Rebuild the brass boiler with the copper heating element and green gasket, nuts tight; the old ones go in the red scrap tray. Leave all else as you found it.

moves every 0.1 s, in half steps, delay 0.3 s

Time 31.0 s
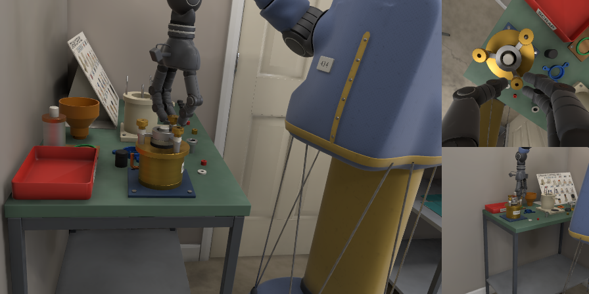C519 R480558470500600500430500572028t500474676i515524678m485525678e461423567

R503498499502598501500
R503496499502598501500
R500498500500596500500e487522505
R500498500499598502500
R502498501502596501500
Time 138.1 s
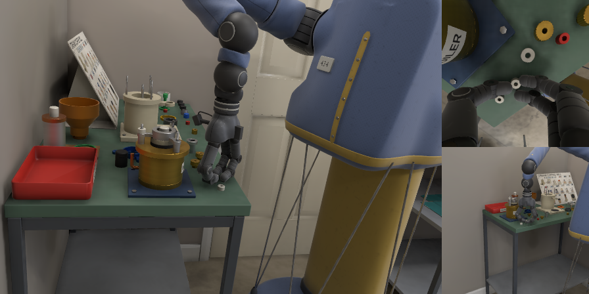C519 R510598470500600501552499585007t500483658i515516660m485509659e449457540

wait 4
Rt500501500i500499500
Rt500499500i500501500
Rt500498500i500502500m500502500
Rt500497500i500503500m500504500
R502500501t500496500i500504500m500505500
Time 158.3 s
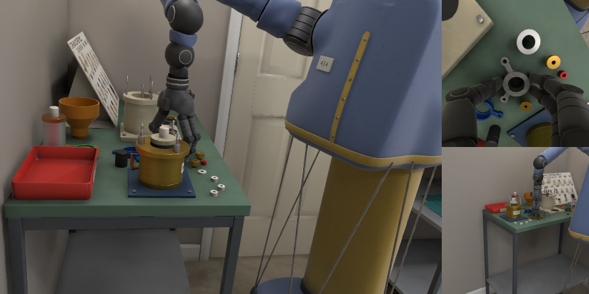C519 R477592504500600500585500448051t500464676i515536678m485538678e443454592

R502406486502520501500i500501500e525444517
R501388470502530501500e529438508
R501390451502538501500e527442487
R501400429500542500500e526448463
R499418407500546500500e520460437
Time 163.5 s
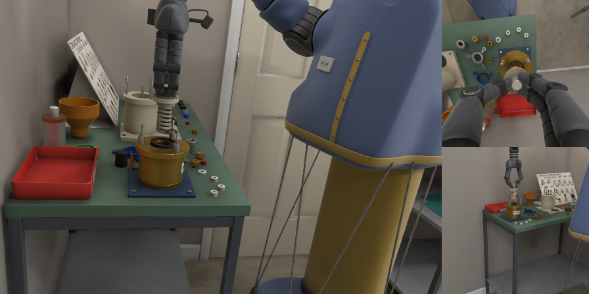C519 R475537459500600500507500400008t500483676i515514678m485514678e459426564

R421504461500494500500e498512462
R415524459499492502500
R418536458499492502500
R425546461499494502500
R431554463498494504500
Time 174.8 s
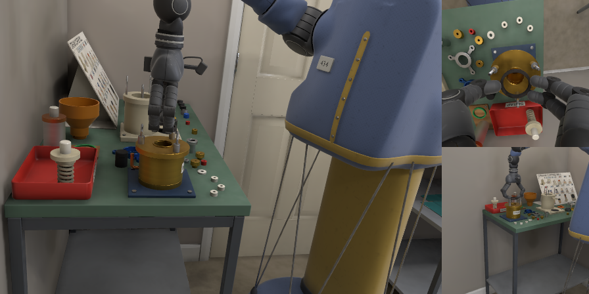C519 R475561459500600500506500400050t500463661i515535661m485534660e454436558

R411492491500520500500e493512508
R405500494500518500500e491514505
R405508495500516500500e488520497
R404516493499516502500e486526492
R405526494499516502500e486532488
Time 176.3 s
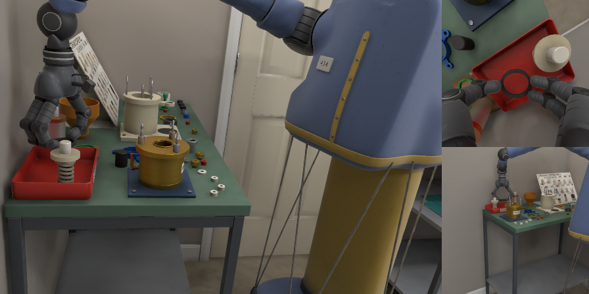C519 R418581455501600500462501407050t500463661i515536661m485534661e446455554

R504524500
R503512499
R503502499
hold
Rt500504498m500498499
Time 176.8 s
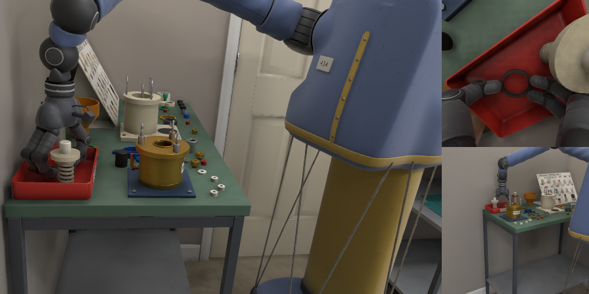C519 R419595455500600500461500408050t500463661i515536661m485534661e443464553

Rt500503499i500498500
R503492499t500501500i500499500m500499500
R503486499t500499501i500501501m500501501
R503472499t500498503i500502503m500503504
R503456499t500497504i500502504m500503504e507478499
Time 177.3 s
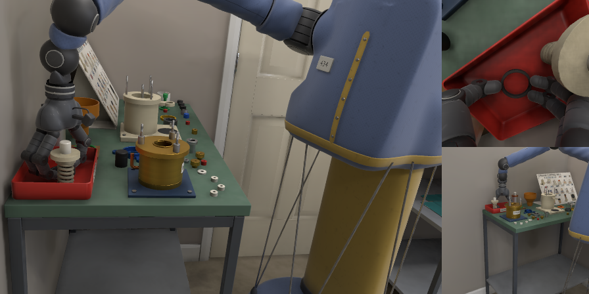C519 R418596455500600500462500408049t500463660i515536661m485534661e443465553

R504432500m500502503e511466500
R504416502502498501500t500499501e514458503
R502418501500484500500e516454502
R501428503501464498500
R503442514501434498500
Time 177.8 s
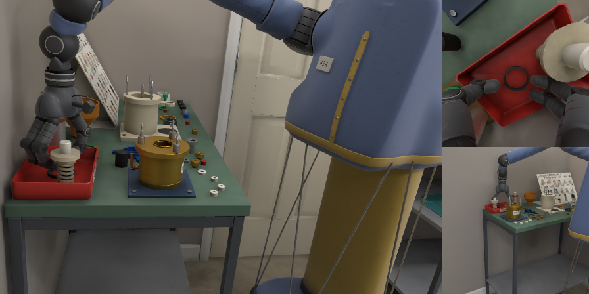C519 R419587455500600500462500408055t500460664i515538665m485537665e444459554

R504450523500410500500m500501500e521448511
R502454538500402500500e525442519
R504452547500398500500e525440528
R506456554500400500500e522446535
R504462558500402500500e523448538
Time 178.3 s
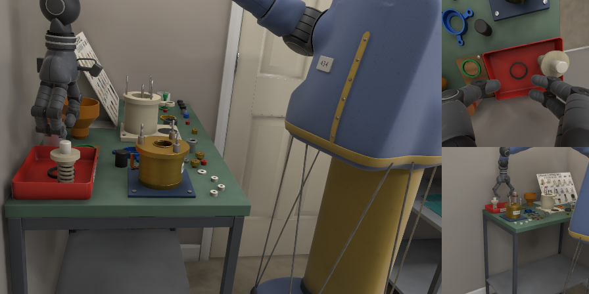C519 R419570458500600500506500400055t500460664i515538665m485538665e450444557

R504472560500404500500e522454537
R505478562502404501500e522458535
R505488561502404501500e522464531
R505500556500402500500e520470525
R505512552501402498500
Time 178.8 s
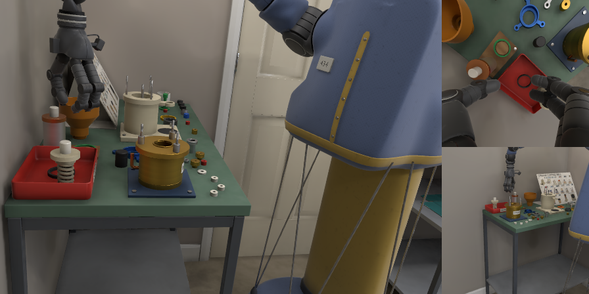C519 R419560473500600499584500446055t500460664i515538665m485538665e457428569

R503528545501404498500
R503542536500408500500e485520515
R504564523500416500500e459558522
R505582513500426500500e441588521
R502578505500454500500e443590518
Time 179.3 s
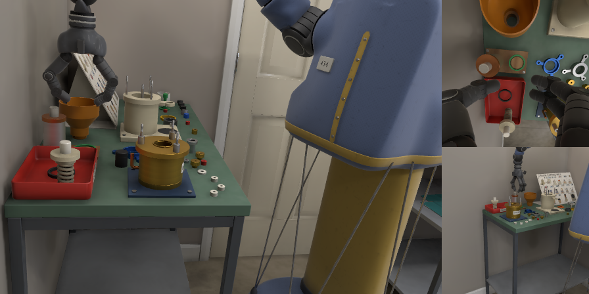C519 R420562488500600500594500533055t500460664i515538665m485538665e462420576

R502558501e456574512
R504530500e475546507
R507508499e488522502
R505496498
hold
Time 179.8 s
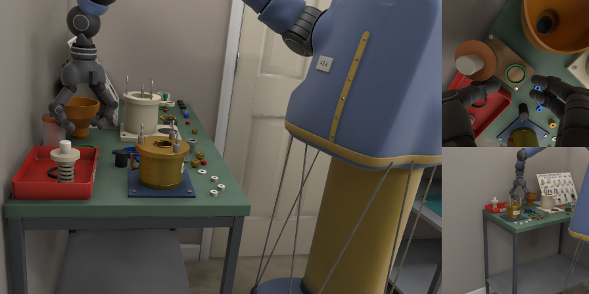C519 R419581491501600500565499576055t500460664i515538665m485538665e451437581

hold
hold
hold
R501496498
hold
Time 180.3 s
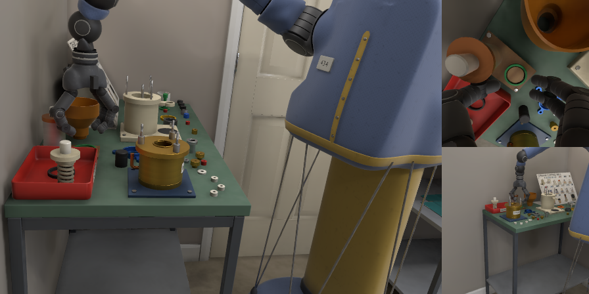C519 R420582491500600500565500576055t500460664i515538665m485538665e449439581

hold
hold
R500508504499494502500t500501499m500499499e488526508
R498520506499488502500e478548517
R498530506500492500500e473560519
R500534500e471564512
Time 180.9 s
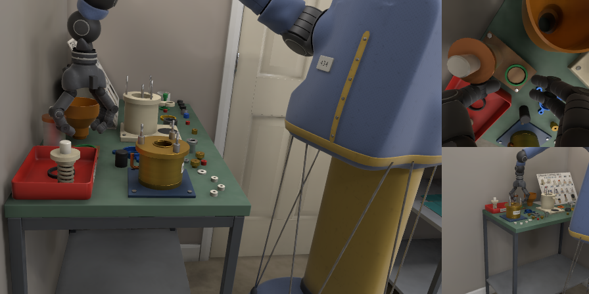C519 R420582491500600500565500576055t500460664i515538665m485538665e449439581

R503534499e474564511
R504530500e478560511
R504522500e483552510
R503514499e487540505
R503506499
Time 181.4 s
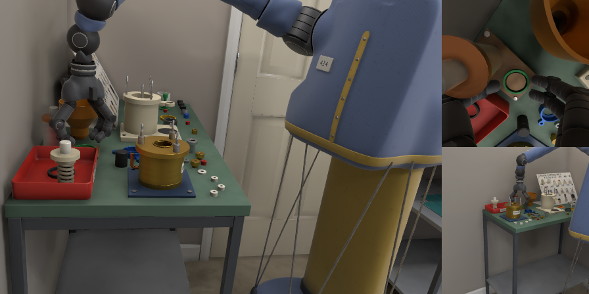C519 R419590492500600500561500579054t500461663i515538665m485537664e443453586

R503500499
hold
hold
R503500499t500504496i500495495m500495496e495516502
R503502499e491526505
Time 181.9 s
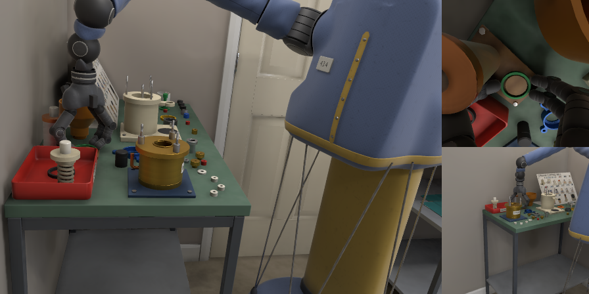C519 R419594492500600500561500579054t500462663i515538665m485537664e441460588

R502506501t500503497i500495496m500500499e491530507
R504506500t500498503i500501500m500501500e491528505
R504506500t500500503i500500501m500499500e494522504
R503506499t500502503m500497500
Rt500502501
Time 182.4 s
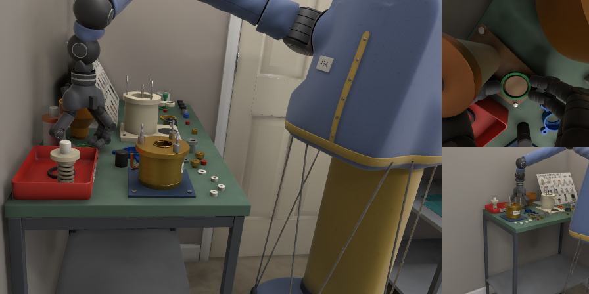C519 R419595492500600500561500579049t500463660i515534660m485535661e440464589

R504508502t500503499i500497498m500496498
hold
R504508502
hold
hold
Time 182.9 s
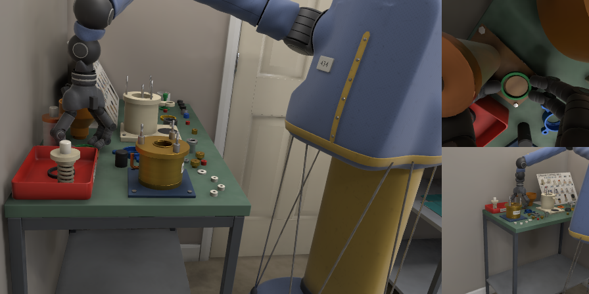C519 R419595492499600499561501579049t500463660i515534660m485535661e439466590

R504502502
R504500502
R504498502
R504496502
Rt500504500i500499500
R503494499
R503494499
R503492499
R503488499
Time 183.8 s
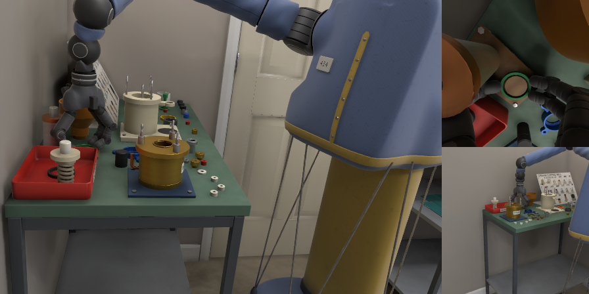C519 R419595492500600500561500579049t500463661i515534660m485535660e440465590

R503480499t500505498i500497500m500495499
R503476499
R503470499
R503452499
R503428499
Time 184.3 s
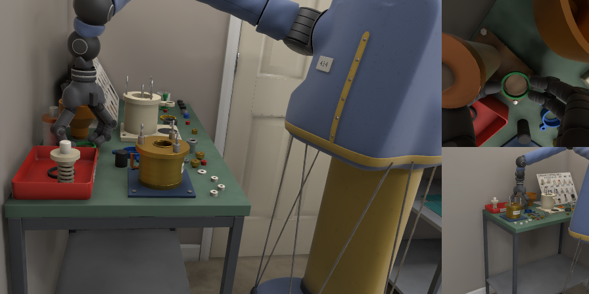C519 R419592492500600500561500579048t500464661i515534660m485535661e440464590

R504412500500502500500e515456506
R505408498500506500500
R516414492502518501500
R528428484503528499500
R546440473501534498500
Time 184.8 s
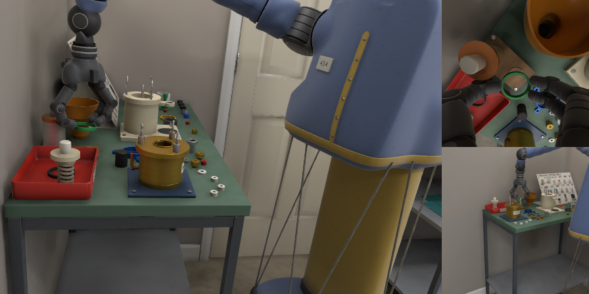C519 R419576492500600499562501578048t500464660i515534661m485535661e442457592

R562448465500536500500e516460476
R577454456502534501500e522446462
R584460452502532501500e517460457
R587470451501532498500e508484460
R588478450501532498500e507486457
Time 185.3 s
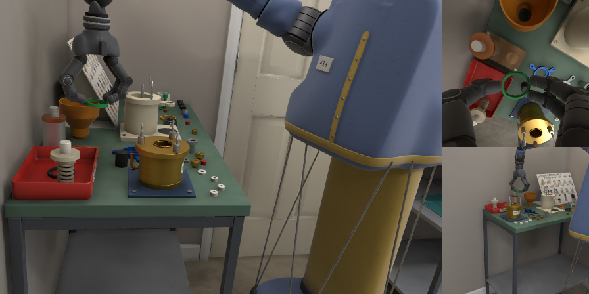C519 R430559485499600500581501558048t500464660i515534661m485535661e446447591

R590484450501530498500t500505497e517468449
R592490449500530500500e518470447
R590494450500532500500e510488448
R587500451499534497500e502506449
R576508458499534497500e497514454
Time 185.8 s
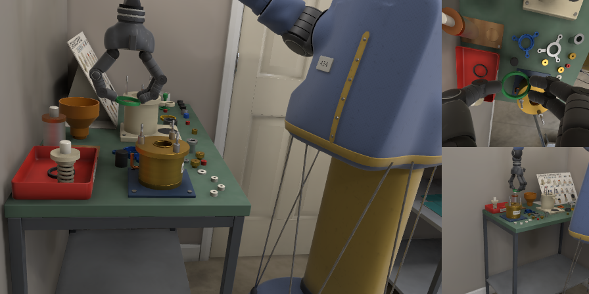C519 R453553472499600501595500532048t500464660i515534661m485535661e451437578

R565514464500534500500
R546518473500534500500
R530522484498532499500
R516514493498520499500
hold
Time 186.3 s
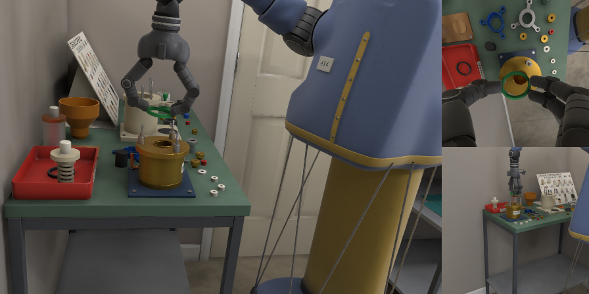C519 R473555461499600501600501500048t500464659i515534661m485535661e453436563

hold
hold
hold
R503540499
R503576499e480546481
R500568500e485538485
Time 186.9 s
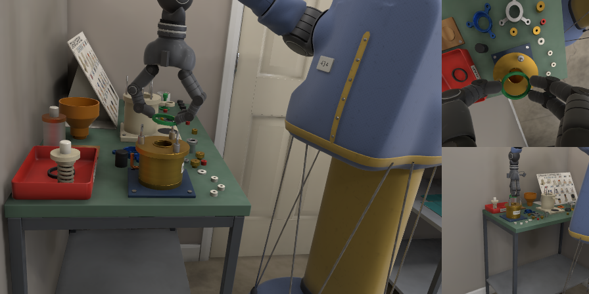C519 R475558459500600500599500488048t500464659i515534661m485535661e452439560

R501528498
R504510500
R506506500
R504508500
hold
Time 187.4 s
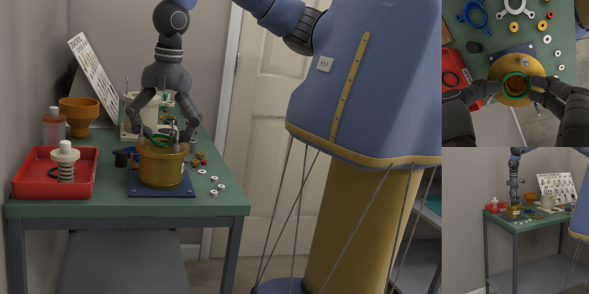C519 R475570459500600500599500488048t500464659i515534661m485535661e449445557

R500502500
hold
R503502499
hold
Rt500503499m500496499
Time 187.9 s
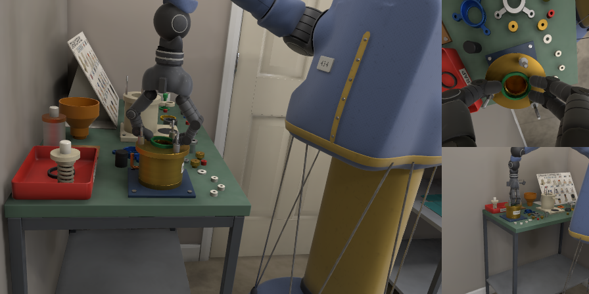C519 R475572459500600500599500488048t500464659i515534661m485535660e449447557

R503498499t500501500i500499500m500499500
R501496498t500500501i500501502m500501502
R499494497t500498503i500503504m500502504
R499496497t500498503i500503504m500503504
R503498497t500498503
R508498497
R509498499
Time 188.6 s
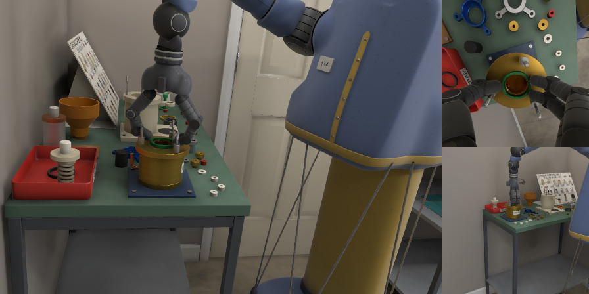C519 R475571459500600500599500488051t500463661i515536663m485537663e449447557

R507498505t500500499
R502498505
R497498503
R497498497t500500501m500500501
R499496493
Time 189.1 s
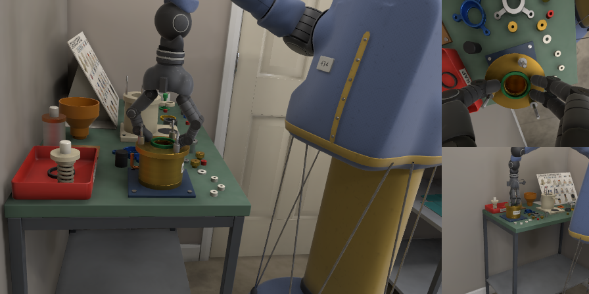C519 R476571460500600500599500488054t500461663i515537665m485539665e449446557

R504494495
R506492500
Rt500499500
R504496500
hold
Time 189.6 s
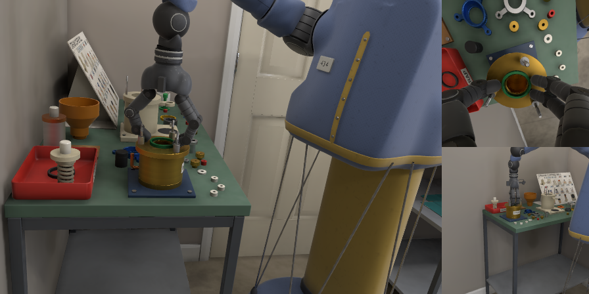C519 R475571459500600500599500488054t500461664i515537665m485539665e449447557

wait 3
Rt500501500
R504498500
hold
hold
Rt500499500
hold
R503490499
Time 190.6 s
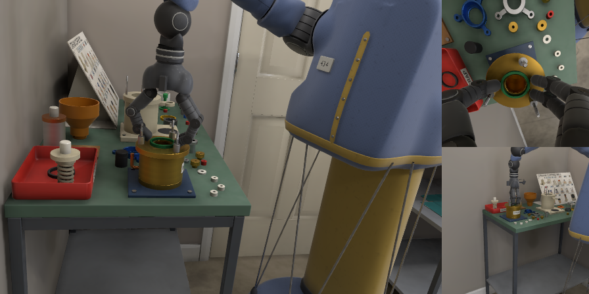C519 R475570459500600500599500488054t500461664i515537665m485539665e449446557

R503476499
R503464499i500501500
R504460500e509478510
R503458499e510476508
R503456499e509478510
R503456499
R502456501
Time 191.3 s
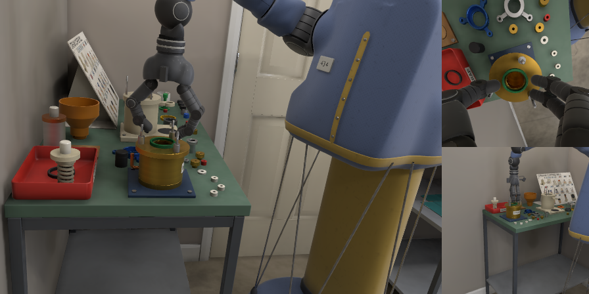C519 R475565459500600500599500488055t500460664i515538665m485539665e450443559

R502466501
R503482499
hold
hold
hold
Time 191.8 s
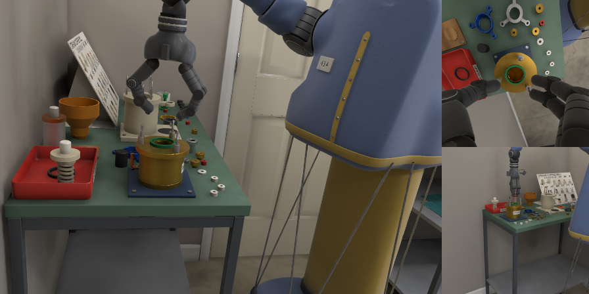C519 R475554459500600500599500488055t500460664i515538665m485539665e453437561

Rt500498502i500502502m500502502
Rt500486510i500514509m500513509
Rt500467515i500533514m500532514
Rt500458511i500539511m500538511
Rt500464503i500532504m500532504
Ri500517500
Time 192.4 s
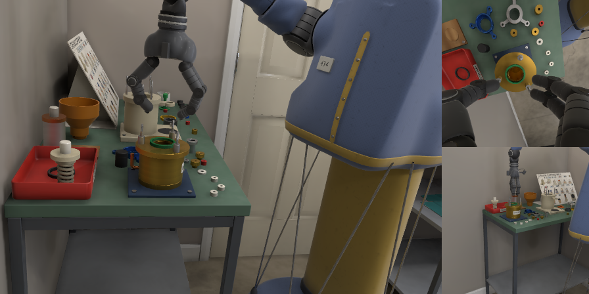C519 R475553459500600500599500488064t500456667i515542668m485543669e453436561

Rt500492498i500511499m500511498
Rt500497499
hold
R495492502500510500500t500508500i500491500m500491500
R482482508500528500500t500512500i500488500m500488500e502492516
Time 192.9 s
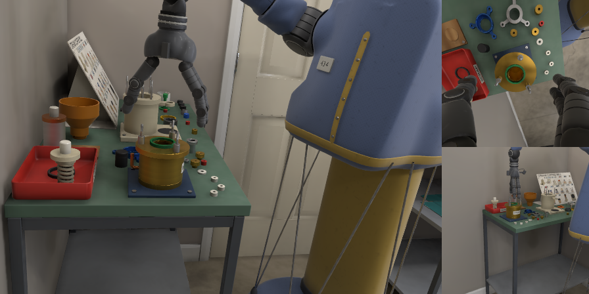C519 R475553459500600500599500488152t500409677i515587679m485586679e453436561

R466478514500536500500t500511500i500490500m500489500e512472522
R453484520500536500500t500509499i500490499m500490499e508478527
R446492521500532500500t500507499i500490499m500489499e497498529
R441498523500526500500t500506500i500490500m500489500e490512530
R441500523502524501500t500506500i500489500m500488500e489514528
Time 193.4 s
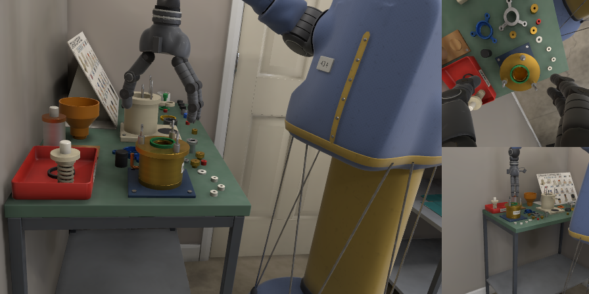C519 R471551461500600500596500472137t500419677i515579679m485578678e454433564

R441502521501522503500t500507500i500488500m500487500e489514528
R443502522499520502500t500508500i500489500m500488500e490516524
R443504522499520502500t500508500i500488500m500488500
R443504522500520500500t500509500i500488500m500488500
R443504522502520501500t500509500i500488500m500488500
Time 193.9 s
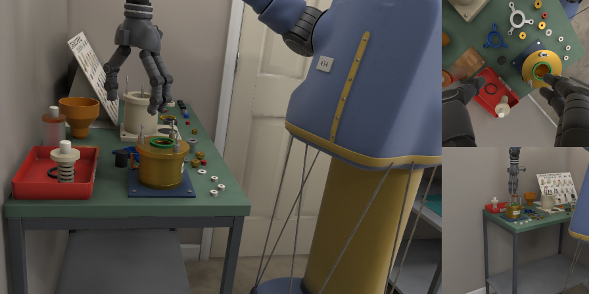C519 R455551467500600500586500449109t500430677i515562678m485560678e453434572

R443506524501520503500t500509500i500488500m500488500
R443506522501518503500t500509500i500488500m500488500
R443506522499518502500t500510500i500488500m500488500e492512514
R443506522499520502500t500511500i500488500m500488500
R443506522499520502500t500512500i500488500m500488500
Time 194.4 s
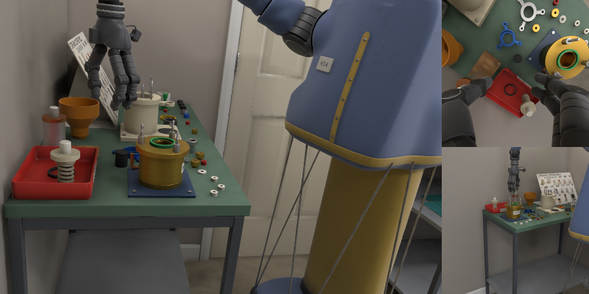C519 R438553474501600500575500434078t500443677i515545678m485542678e450438579

R445508523502520501500t500512500i500489500m500495500
R443508522502520501500t500512500i500494500m500496500
R441508521499522502500t500512500i500496500m500498500
R443508522499524502500t500505500i500499500m500499500e493518508
R444508525499528502500t500502499i500496499m500496499e492516503
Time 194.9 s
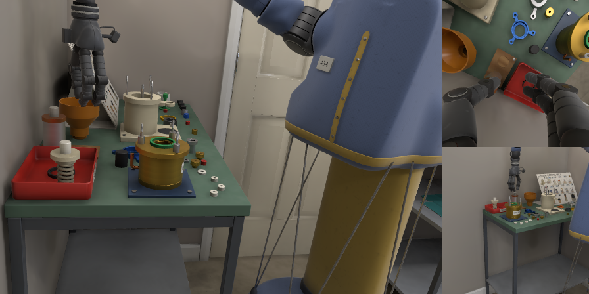C519 R422555480501600500561500421044t500460677i515527678m485526678e448442583

R448506522501534503500t500504500i500499500m500499500
R451506519501542503500t500503500i500499500m500499500
R467506512500536500500t500505499i500498499m500498499
R487500505500518500500t500503500i500501500m500501500
Rt500502500i500499500m500499500
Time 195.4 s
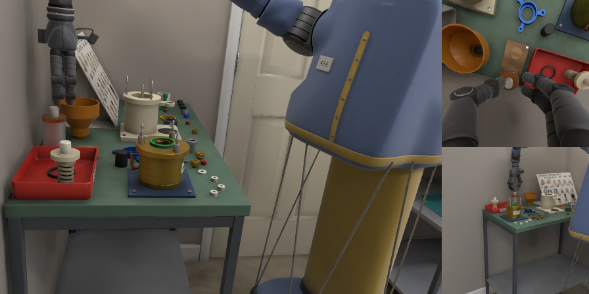C519 R406558486500600500540500408030t500470676i515522678m485523678e446446585

R505496498t500504499i500498500m500497500
Rt500501500i500501500m500501500
hold
R502500501t500499501m500503501
R502508501
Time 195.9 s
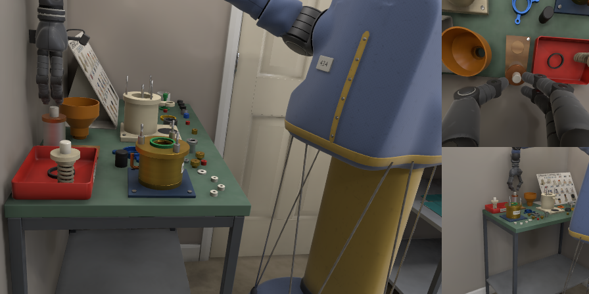C519 R401559488500600500524500403024t500475676i515521678m485522678e445449585

R504518502i500501500
R504526500
R503526499
R503522499
R503514499
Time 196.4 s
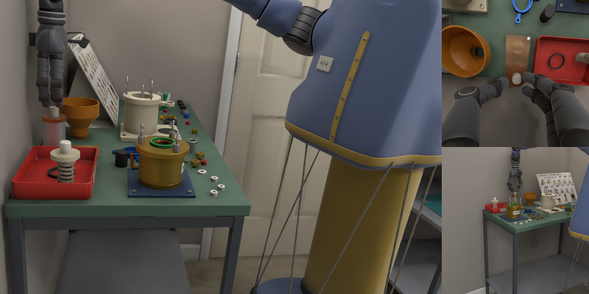C519 R401562488500600500524500403026t500475677i515523678m485524678e445450585

R503506499
hold
hold
hold
hold
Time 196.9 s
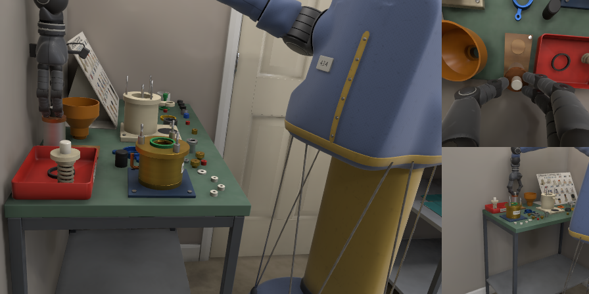C519 R401567488500600500524500403026t500475677i515524678m485524678e443453585

Rt500505500i500496500m500494500
hold
Rt500505500i500496500m500494500
Rt500505500i500496500m500494500
Rt500505500i500496500m500494500
Rt500500499i500496501m500494500
Rt500499499i500495500m500499499
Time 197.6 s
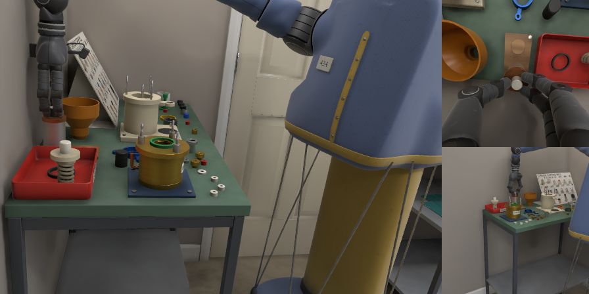C519 R401567488500600500524500403016t500480677i515520678m485518678e443453585

Rt500506498i500497499m500496498
Rt500515495i500494497m500491496
Rt500517494i500492496m500489496
R504484500i500491496e503492497
R504464500i500490496
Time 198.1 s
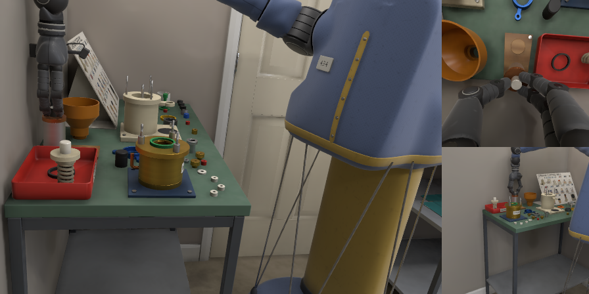C519 R401567488500600500524500403011t500481677i515516678m485514678e443453585

R503444499i500489495m500488495
R503436499t500516494i500488495m500487495
R503434499t500517492i500486494m500485494
R504438500t500518492e516468493
R503440497e523452486
